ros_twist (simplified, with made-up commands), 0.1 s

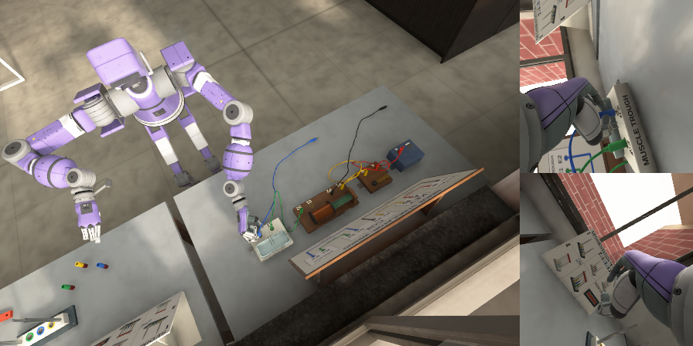R 547 -364 243, 50 -41 -77, 87 17 47, 13, tips 17 27 107, 17 67 108, 6 43 74, -10 40 66. L 768 148 49, 71 50 -49, -58 82 0, 0, tips 17 -36 106, 18 -57 108, 7 -45 64, -10 -43 57. Base. Camera 1081 123 1158, -45 12 -88, 46 88 -12

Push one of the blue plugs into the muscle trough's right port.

right_twist: {linear: {x: 0.000, y: 0.000, z: 0.000}, angular: {x: 0.00, y: 0.00, z: 0.00}}
right_gripper: {position: 0.013}
right_thumb: {thumb_x: 0.000, thumb_y: 0.000, thumb_z: 0.000}
right_index: {index_x: 0.000, index_y: 0.000, index_z: 0.000}
right_middle: {middle_x: 0.000, middle_y: 0.000, middle_z: 0.000}
right_ring: {ring_x: 0.000, ring_y: 0.000, ring_z: 0.000}
left_twist: {linear: {x: 0.003, y: 0.006, z: -0.034}, angular: {x: 0.00, y: 0.00, z: 0.00}}
left_gripper: {position: 0.000}
left_thumb: {thumb_x: 0.000, thumb_y: 0.000, thumb_z: 0.000}
left_index: {index_x: 0.000, index_y: 0.000, index_z: 0.000}
left_middle: {middle_x: 0.000, middle_y: 0.000, middle_z: 0.000}
left_ring: {ring_x: 0.000, ring_y: 0.000, ring_z: 0.000}
cmd_vel: {linear: {x: 0.000, y: 0.000}, angular: {z: 0.00}}
